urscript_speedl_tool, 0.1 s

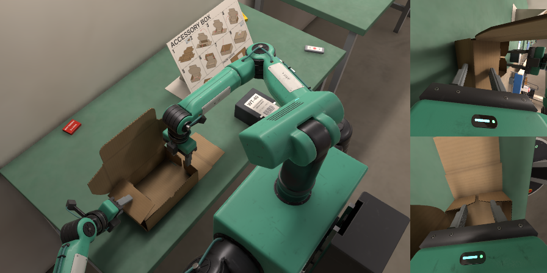R -87 1083 720, 0 100 1, 75 1 -66, 55. L -263 1080 537, 37 61 70, 58 -74 34, 52. Base. Camera 2017, 0 80 60, 100 0 0

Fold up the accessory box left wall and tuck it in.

speedl(in_tool([0.001, -0.002, 0.004, 0.00, 0.00, 0.00]), a=5) # right
rq_move(126) # right
speedl(in_tool([-0.001, 0.037, 0.057, 0.97, 0.25, 0.19]), a=5) # left
rq_move(137) # left
set_base([0.000, 0.000, 0.00])
